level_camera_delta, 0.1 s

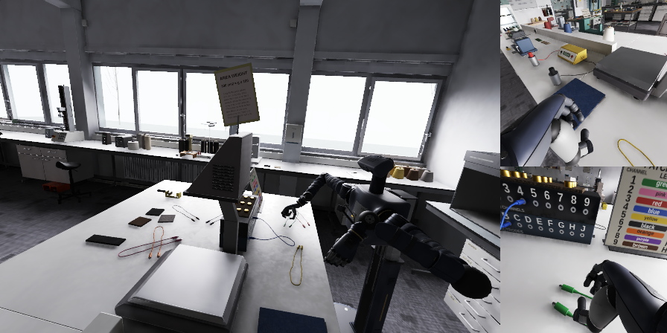R 325 728 1369, -18 89 -42, -92 0 40, 10, tips 18 29 106, 18 65 108, 6 43 74, -10 40 66, -22 39 60. L 345 539 715, -32 88 36, 60 -10 79, 6, tips 17 -32 106, 18 -63 108, 7 -44 74, -10 -40 66, -21 -39 59. Base. Camera 761, 2 25 97, 100 -7 0

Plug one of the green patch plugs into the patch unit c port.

R492521502499500500501t500499500i500501500m499500500r500500499l500500500 L499500500500500500501t499500500i500500500m500500500r500500500l501500500 B500500500
